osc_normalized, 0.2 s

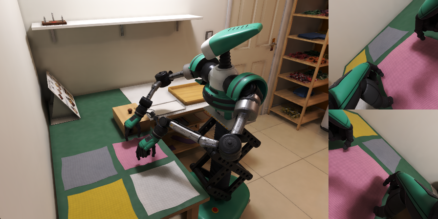R 558 -110 34, 1 0 -100, 97 23 1, 41, tips 15 8 125, 15 85 126, 6 44 74, -10 40 66, -21 39 59. L 540 87 35, 2 1 -100, -100 2 -2, 41, tips 15 -8 125, 15 -85 126, 6 -43 74, -10 -41 66, -22 -39 59. Base. Camera 801 1001 815, -33 -82 -47, -93 37 0

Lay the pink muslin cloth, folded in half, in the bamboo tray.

[-0.002, 0.002, -0.022, 0.000, 0.000, 0.000, 0.15, 0.000, -0.021, -0.003, 0.000, 0.016, -0.003, 0.000, 0.000, 0.000, 0.000, 0.007, -0.004, 0.000, 0.000, 0.000, 0.000, -0.003, -0.023, 0.000, 0.000, 0.000, 0.51, 0.004, -0.040, -0.001, 0.004, 0.046, -0.001, 0.000, -0.002, -0.011, 0.000, 0.000, 0.000, 0.004, 0.001, -0.006, 0.000, 0.000, 0.000]
